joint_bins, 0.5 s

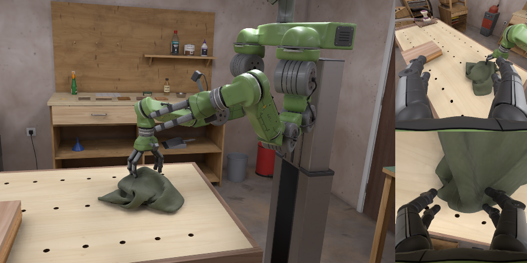R joints -12 -8 77 34 46 -129 38, 522 -101 957, 0 -1 -100, 93 36 0, 90, tips 18 -53 147, 18 53 146, -18 53 146, -18 -53 146. L joints 41 -30 96 65 112 -126 85, 506 268 1260, 68 -61 -42, -67 -75 0, 126, tips 18 74 147, 18 -74 147, -18 -74 147, -18 74 147. Torso joints 785. Base. Camera 700 1227 1478, -27 -93 -25, -96 27 5

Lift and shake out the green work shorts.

128 127 127 129 127 129 127 156 128 134 128 128 124 128 128 124 128 128 132 128 128 128 128 128 128 128 128 255 128 128 128 128 128 128 128 128 128 128 128 128 128 128 128 128
